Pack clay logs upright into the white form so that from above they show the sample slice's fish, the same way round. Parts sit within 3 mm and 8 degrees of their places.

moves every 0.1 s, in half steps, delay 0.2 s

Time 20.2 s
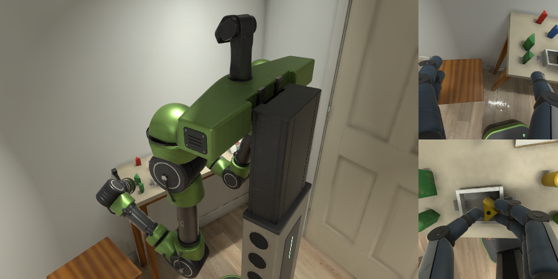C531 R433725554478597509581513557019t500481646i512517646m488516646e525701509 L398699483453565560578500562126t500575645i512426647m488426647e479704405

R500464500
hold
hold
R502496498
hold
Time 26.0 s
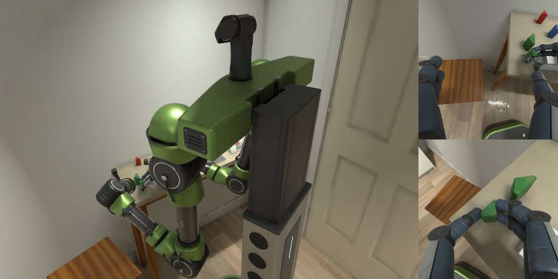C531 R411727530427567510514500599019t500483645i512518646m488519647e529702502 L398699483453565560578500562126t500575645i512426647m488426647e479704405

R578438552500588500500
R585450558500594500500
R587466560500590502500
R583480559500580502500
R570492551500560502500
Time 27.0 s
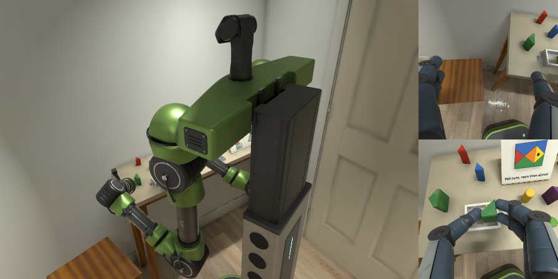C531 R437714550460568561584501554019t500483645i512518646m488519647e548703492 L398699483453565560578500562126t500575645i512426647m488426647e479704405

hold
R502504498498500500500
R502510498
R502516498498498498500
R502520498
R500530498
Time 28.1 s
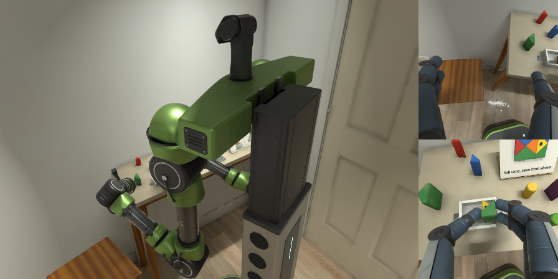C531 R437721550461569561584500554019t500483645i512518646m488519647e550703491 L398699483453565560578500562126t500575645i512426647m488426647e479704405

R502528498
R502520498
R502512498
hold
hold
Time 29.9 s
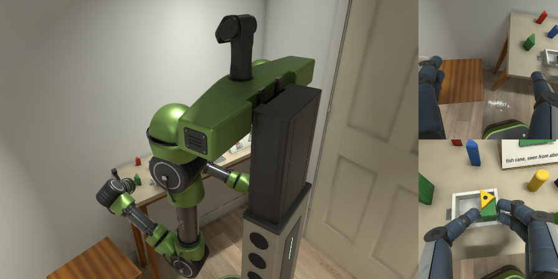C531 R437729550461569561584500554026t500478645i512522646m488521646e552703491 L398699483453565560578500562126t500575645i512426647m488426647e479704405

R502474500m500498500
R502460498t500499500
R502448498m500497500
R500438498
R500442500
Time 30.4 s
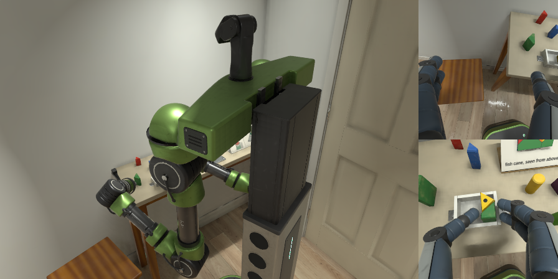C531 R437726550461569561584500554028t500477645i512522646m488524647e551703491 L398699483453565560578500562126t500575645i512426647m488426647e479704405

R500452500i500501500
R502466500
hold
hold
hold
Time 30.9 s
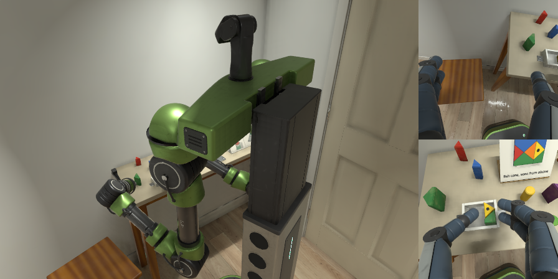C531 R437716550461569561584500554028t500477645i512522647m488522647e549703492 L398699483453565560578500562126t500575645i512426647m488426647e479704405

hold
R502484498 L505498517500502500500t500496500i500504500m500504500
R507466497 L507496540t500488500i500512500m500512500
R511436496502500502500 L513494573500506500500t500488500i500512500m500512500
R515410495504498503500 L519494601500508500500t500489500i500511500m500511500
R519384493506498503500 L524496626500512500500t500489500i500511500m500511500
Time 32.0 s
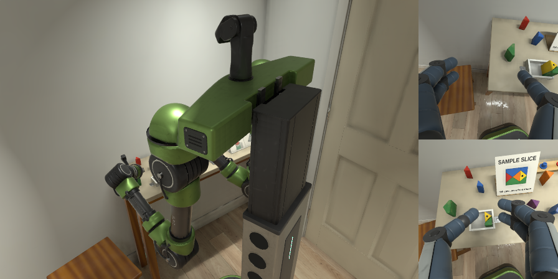C531 R441692549459566563584500555028t500477645i512522647m488522647e544704494 L403699510457565563583500556086t500552646i512449647m488449647e469703414

R524464492 L528534653498520500500t500489500i500512500m500512500
R515482495 L528542651498520498500t500488500i500512500m500512500
L527550649500518498500t500488500i500512500m500512500
L527556645500518498500t500491498i500507499m500507499
L525558634500516500500t500497500i500503500m500503500
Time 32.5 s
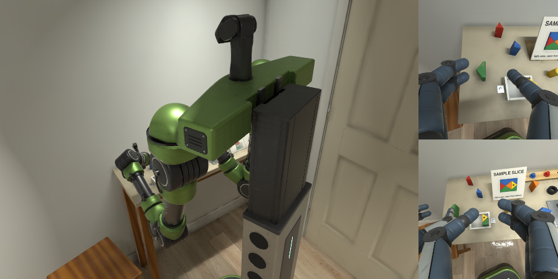C531 R446679547458565564583500555028t500477645i512522647m488522647e540704496 L408705541466566567589501545053t500536646i512466647m488466647e459698431

L523556622500514500500t500492498i500507499m500507499
L519548599t500484495i500513497m500513497
L513536573500506500500t500501500i500501500m500501500
L508522544i500496501m500496501
hold
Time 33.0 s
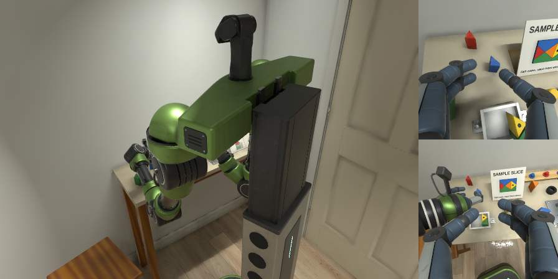C531 R446679547458565564583500555028t500477645i512522647m488522647e540704496 L413716567474567569593500536027t500522644i512477646m488477646e454690448

Lt500504501
hold
hold
L500506500
L500514502
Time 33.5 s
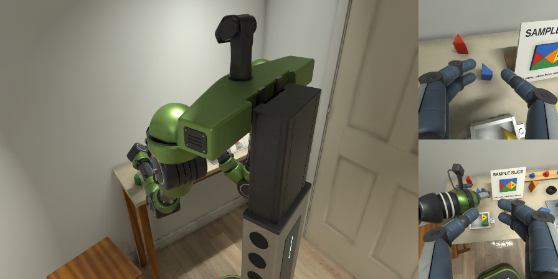C531 R446679547458565564583500555028t500477645i512522647m488522647e540704496 L414719573475567570594500534037t500528645i512474647m488474647e453687452

L499528506
L498538510
L496544511
L496546511
L496538510
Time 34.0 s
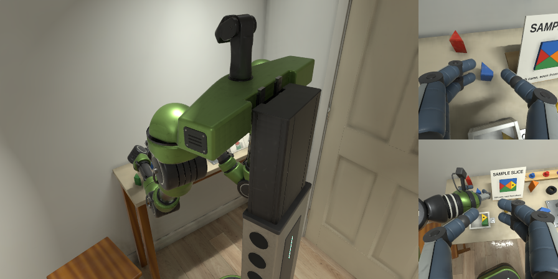C531 R446679547458565564583500555028t500477645i512522647m488522647e540704496 L414723575475567570594500534037t500528645i512474647m488474647e452687453

L497528508
hold
hold
hold
hold
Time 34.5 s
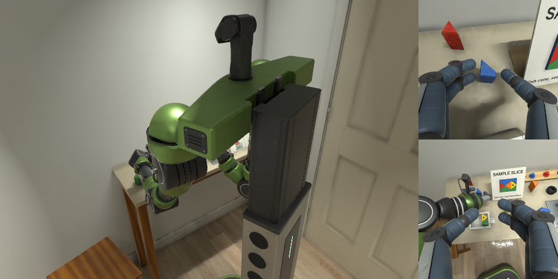C531 R446679547458565564583500555028t500477645i512522647m488522647e540704496 L413730577475567570594500534037t500528645i512474647m488474647e451685455

Lt500496500i500505500m500505500
Lt500489500i500511500m500511500
Lt500497499i500503499m500503499
Lt500498500i500503500m500503500
Lt500500501i500501500m500501500
Lt500495499i500504499m500504499
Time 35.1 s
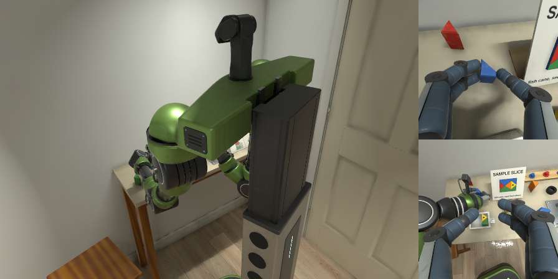C531 R446679547458565564583500555028t500477645i512522647m488522647e540704496 L413730577475567570594500534024t500521645i512480646m488480646e451685456

Lt500498500i500503500m500503500
Lt500499500i500501500m500501500
Lt500496499i500503499m500503499
hold
Lt500495499i500504499m500504499
Lt500496499
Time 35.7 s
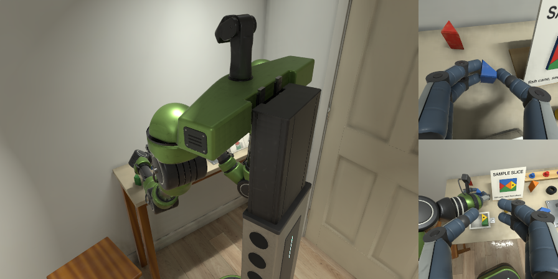C531 R446679547458565564583500555028t500477645i512522647m488522647e540704496 L413730577475567570594500534020t500519645i512482646m488482646e451685456

hold
Lt500496499i500504499m500504499
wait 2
L502480498505504505500
L501460496512508514500
L500434486516516533500
L499420469519526554500
L497426435517536574500
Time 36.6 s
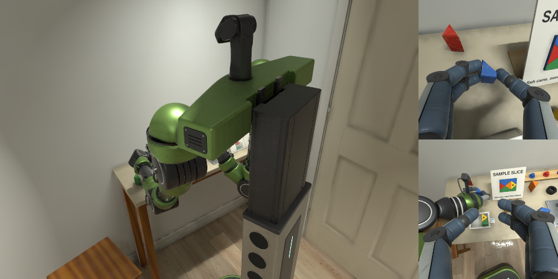C531 R446679548458565564583500555028t500477645i512522647m488522647e540704496 L413728577474565571594502533019t500519645i512483646m488483646e451685455

L495444402511542587500
L491468377502548594500
L491482368493550596500
L489492366483554595500
L488498370475556593500
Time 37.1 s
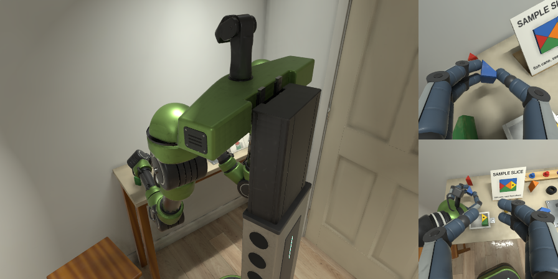C531 R446679547458565564583500555028t500477645i512522647m488522647e540704496 L412715564467543584589544512019t500519645i512483646m488483646e457694441

L488498372468558590500
L488500374460558586500
L488498372454560579500
L486498372446562574500
L486496370440564566500
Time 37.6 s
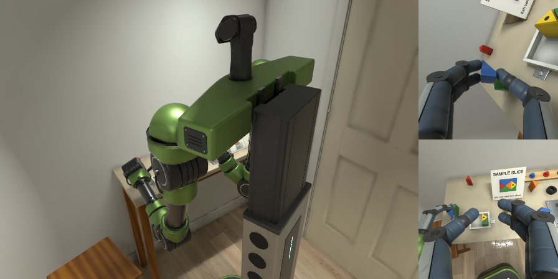C531 R446679547458565564583500555028t500477645i512522647m488522647e540704496 L409714539476538589543587475019t500519645i512483646m488483646e464700425

L487496368432564561500
L488494362427564554500
L487494357426564552500
L486494351424566550500
L487496345423566547500
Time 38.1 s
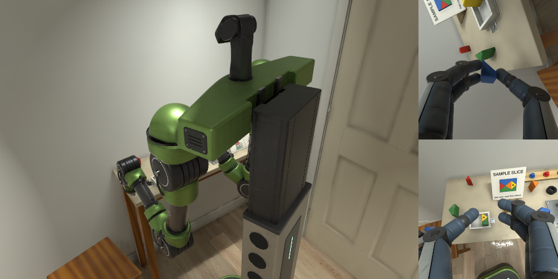C531 R446679547458565564583500555028t500477645i512522647m488522647e540704496 L407714513490564576482574436019t500519645i512483646m488483646e465701421

L487496341418562538500
L488496339414556529500
L486496337411548519500
L486498337411540509500
L484498337415528499500
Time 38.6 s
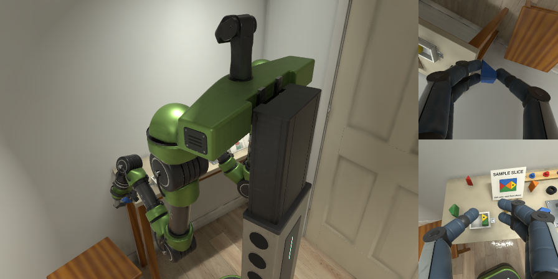C531 R446679547458565564583500555028t500477645i512522647m488522647e540704496 L404714482492592538435524428019t500519645i512483646m488483646e468702417

L484498337420518492500
L484500337427504485500
L484500337436494481500
L484500337445484476500
L484500335454476474500
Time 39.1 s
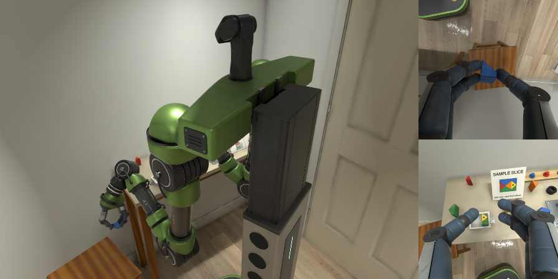C531 R446679547458565564583500555028t500477645i512522647m488522647e540704496 L401714448495599485421487439019t500519645i512483646m488483646e470703413

L483502332460468473500
L483502331468462472500
L481502330477458471500
L481500330483454471500
L481500330489452472500
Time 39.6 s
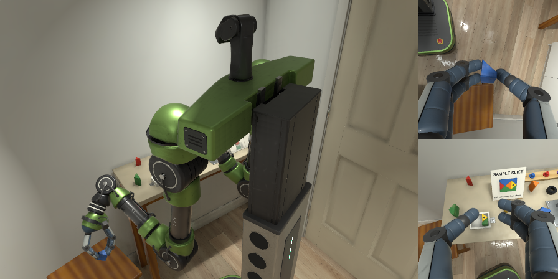C531 R446679547458565564583500555028t500477645i512522647m488522647e540704496 L398714415517589457429481432019t500519645i512483646m488483646e469703411

L482500328493450470500
L482500326497450471500
L482500326501452472500
L484500329505454472500
L484500337509458473500
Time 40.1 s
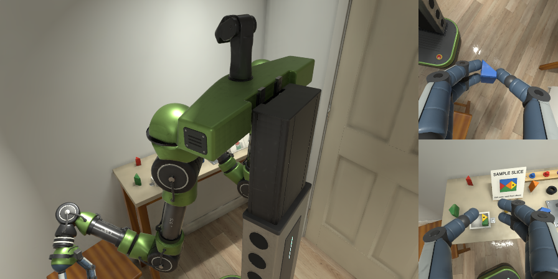C531 R446679547458565564583500555028t500477645i512522647m488522647e540704496 L395714382549579462451488413019t500519645i512483646m488483646e457701408

L486500359508464477500
L489500388507472481500
L494498428
L498498463503492494500
Lt500495498i500503499
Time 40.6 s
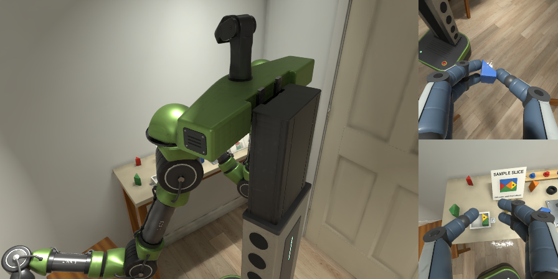C531 R446679547458565564583500555028t500477645i512522647m488522647e540704496 L392714353570569482476499403019t500519645i512483646m488483646e440695397

hold
L502498498
hold
hold
B501496496
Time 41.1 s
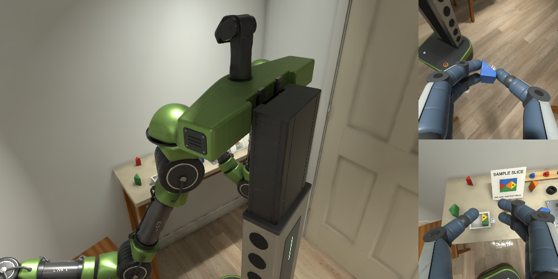C531 R446679547458565564583500555028t500477645i512522647m488522647e540704496 L392714348573567486480501402019t500518645i512483646m488483646e437694395

B503488489
B505479482
R506502509500500502500 B508471474
B510463467
B511456461
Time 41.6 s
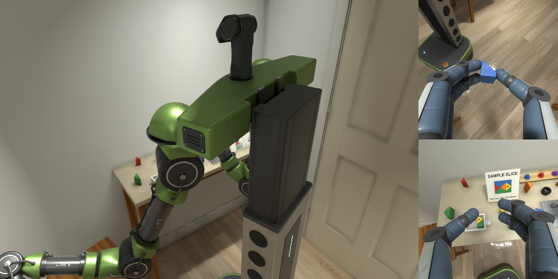C531 R450679553460564565585499553028t500477645i512522647m488522647e544704500 L391714355572567484477502403019t500518645i512483646m488483646e438694402

B511450455
B513444449
B514439445
B514435442
B514433440
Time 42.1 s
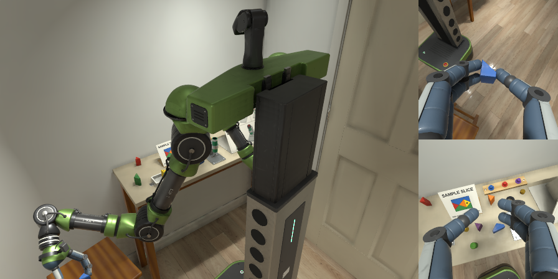C531 R480679586470564571592500539028t500477645i512522647m488522647e564704519 L391714400569567473462501407019t500518645i512483646m488483646e444694438

B515431438
L503498496500500500500 B516430437
B515430437
B515432439
B514435442
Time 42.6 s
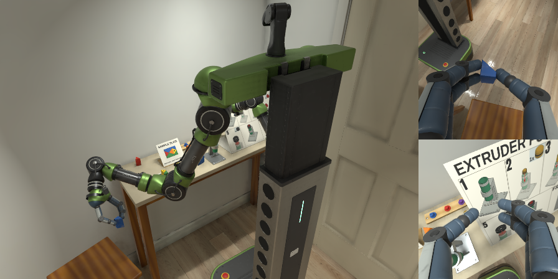C531 R531679626486564575598500518028t500477645i512522647m488522647e598704541 L403714465561567458443501418019t500518645i512483646m488483646e463694490

B514439445
B513444449
B512450455
L500500498 B510456461
B509463467
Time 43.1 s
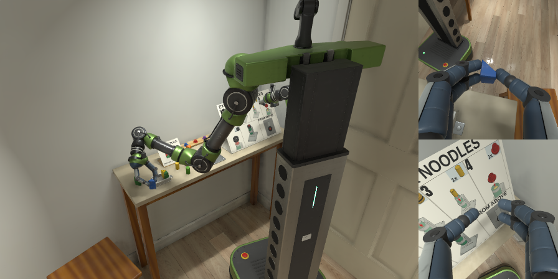C531 R587679652503564577600500497028t500477645i512522647m488522647e634704555 L427714521551567446427501432019t500518645i512483646m488483646e491693533

B507471473
B505479481
B503488489
hold
hold
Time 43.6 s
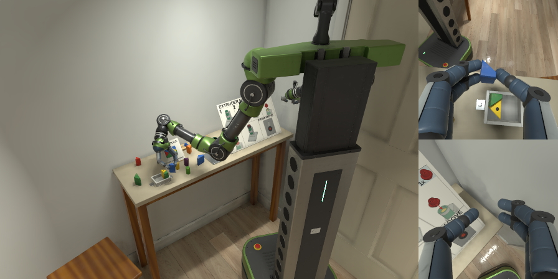C531 R620679661511564576599500485028t500477645i512522647m488522647e654704559 L446714549544567441419501441019t500518645i512483646m488483646e510694553

hold
hold
hold
hold
hold
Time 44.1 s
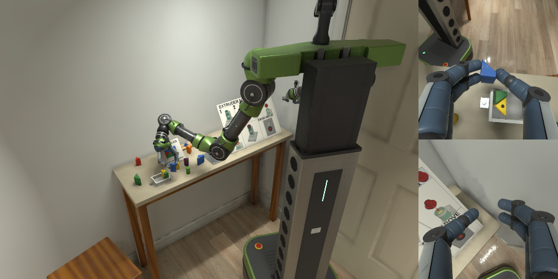C531 R620679661512564576599500484028t500477645i512522647m488522647e655704559 L446714550544567441419501441019t500518645i512483646m488483646e511693555

hold
L487498506
L471494517
L446494531
L428496542500498500500
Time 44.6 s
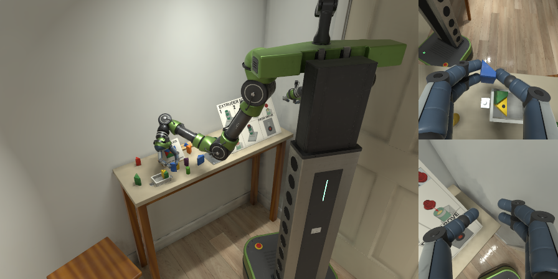C531 R621679661512564576599500484028t500477645i512522647m488522647e656704559 L446714551544567441419501441019t500518645i512483646m488483646e511693555

L428500542
L441502534
L464502520
hold
hold
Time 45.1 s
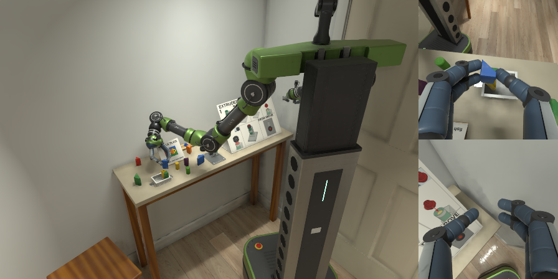C531 R620679661512564576599500484028t500477645i512522647m488522647e656704559 L433714558545567441420501441019t500518645i512483646m488483646e499685561

hold
hold
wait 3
L504496499
hold
L504496501
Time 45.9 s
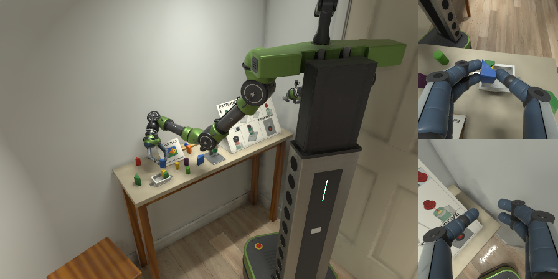C531 R621679661512564576599500484028t500477645i512522647m488522647e656704559 L431714559545567441419501441019t500518645i512483646m488483646e497683562

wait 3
L502502498
L500508498502498500500
L501514496
L501520496502498498500
L501530496
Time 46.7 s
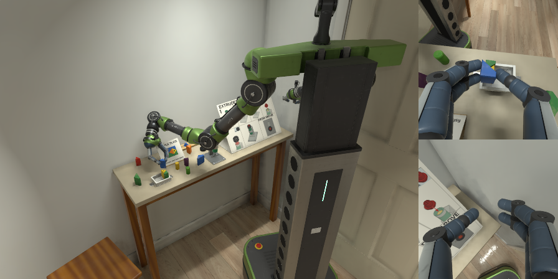C531 R621679661512564576599500484028t500477645i512522647m488522647e656704559 L431715560545567441420501440019t500518645i512483646m488483646e497683562

L503538496
L502544498
L502546498
L502544498
L502538498
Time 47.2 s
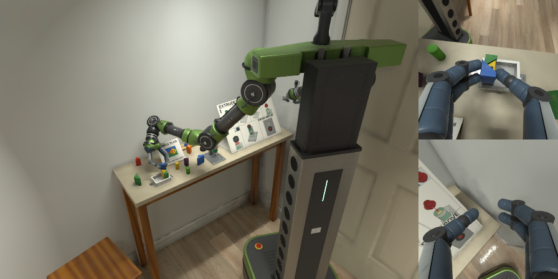C531 R621679661512564576599500484028t500477645i512522647m488522647e656704559 L431722559546567442420503440019t500518645i512483646m488483646e496683562

L502528498
L502520498
hold
hold
L502500498
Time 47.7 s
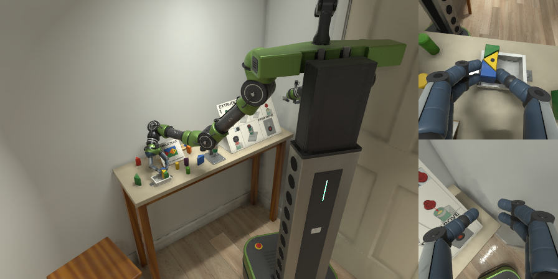C531 R621679661512564576599500484028t500477645i512522647m488522647e656704559 L431729559546567442420503440019t500518645i512483646m488483646e496683562

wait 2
L502500498t500498500i500502500m500502500
Lt500501500i500500501m500500501
L502502498t500502500i500498500m500498500
Lt500503500i500497500m500497500
hold
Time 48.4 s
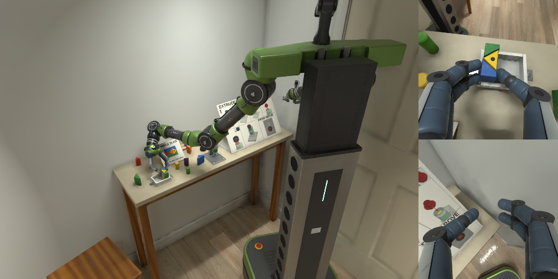C531 R621679661512564576599500484028t500477645i512522647m488522647e656704559 L431729559546567442420503440020t500520645i512482647m488483647e496683562

hold
Lt500499500m500496501
Lt500499500
Lm500495501
Lm500494501
L502498498
L502490498m500494502
L502474498m500499501
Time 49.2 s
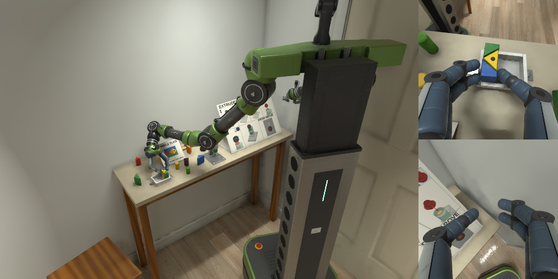C531 R621679661512564576599500484028t500477645i512522647m488522647e656704559 L431729559546568442420503440024t500521645i512480647m488480646e496682562

L502456498m500502500
L502444498t500501500i500499500m500502500
L502438498t500502500
L502442498
L502450498i500499500
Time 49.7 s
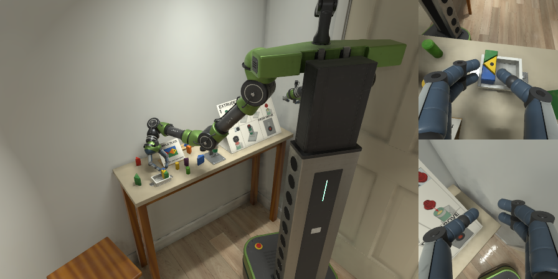C531 R621679661512564576599500484028t500477645i512522647m488522647e656704559 L431723559546568442420503440026t500521645i512479647m488478647e496683562

L502466498
L502480498
hold
hold
L502496498
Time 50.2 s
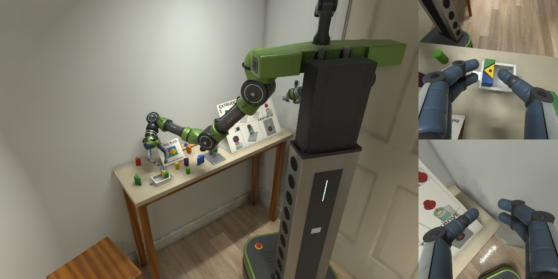C531 R621679661512564576599500484028t500477645i512522647m488522647e656704559 L431716559546568442420503440028t500523645i512478647m488478647e496683562

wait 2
L498496502508496512500i500499500m500499500
L493494503518490525500
L487492506533482544500
L484490509543474556500
L479490513553466566500
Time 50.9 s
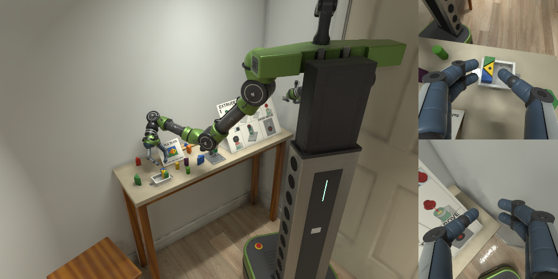C531 R621679661512564576599500484028t500477645i512522647m488522647e656704559 L430715560542574447422500438028t500523645i512477647m488478647e497683562

L479490513561460570500
L478492512565454568500
L478492512568448565500
L477494514571442559500
L477496514572438553500
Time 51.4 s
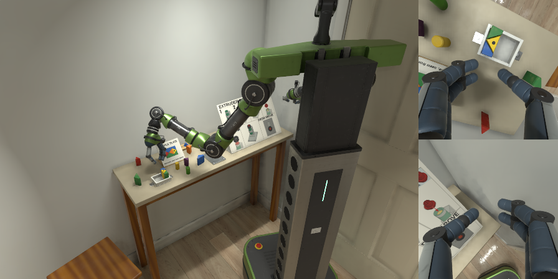C531 R621679661512564576599500484028t500477645i512522647m488522647e656704559 L425715563510599488442496419029t500523645i512477647m488477647e503690554

L477496514573434545500
L477498514575430538500
L477498514576426530500
L477500514577424522500
L477500516579422514500
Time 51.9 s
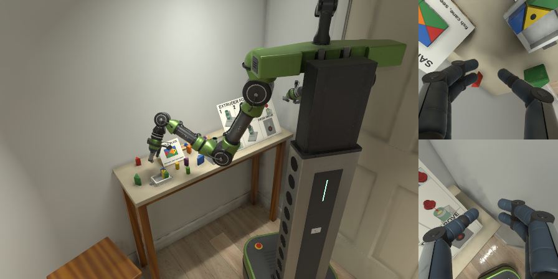C531 R621679661512564576599500484028t500477645i512522647m488522647e656704559 L419714568472591532478527406029t500523645i512477647m488477647e512696546

L477502516578422508500
L477502516577422499500
L477502516576422493500
L476504518575420487500
L475504518574420481500
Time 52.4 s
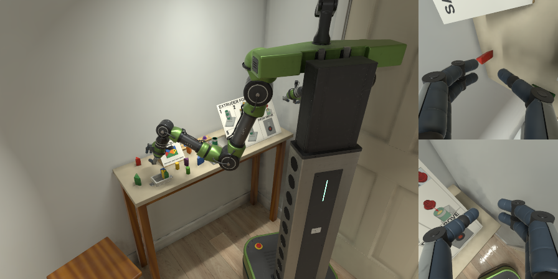C531 R621679661512564576599500484028t500477645i512522647m488522647e655704559 L413714572443564551520571433029t500523645i512477647m488477647e519699541

L474504520572422474500
L474504520571424468500
L474502520570426462500
L472502519569426455500
L472502521566428449500
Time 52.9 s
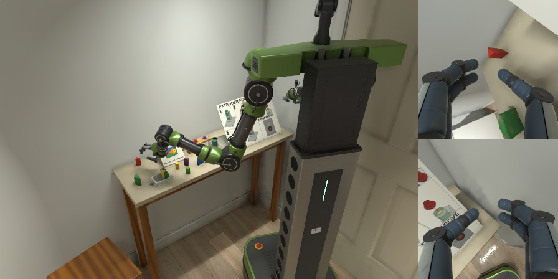C531 R621679661512564576599500484028t500477645i512522647m488522647e655704559 L407715576425551542554584494029t500523645i512477647m488477647e521699540

L470502523565430444500
L468502523561434440500
L466502522559436433500
L465502524553442430500
L465502524547448431500
